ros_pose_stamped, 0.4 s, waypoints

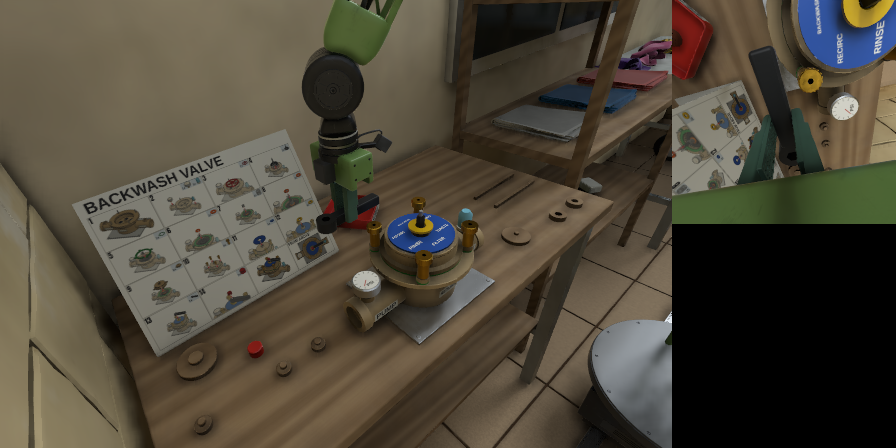R 937 26 161, 1 0 -100, -62 79 0, 21. Base. Camera 911 567 529, 7 -82 -57, -99 -1 -11
pose: {position: {x: 0.9369, y: 0.0261, z: 0.1614}, orientation: {x: -0.327, y: 0.945, z: -0.001, w: 0.003}}
gripper: {position: 0.0207}
base: {forward: 0.0000, left: 0.0000, turn_left: 0.000}

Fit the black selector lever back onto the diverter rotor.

pose: {position: {x: 0.8148, y: 0.0226, z: 0.2014}, orientation: {x: -0.327, y: 0.945, z: 0.000, w: -0.001}}
gripper: {position: 0.0117}
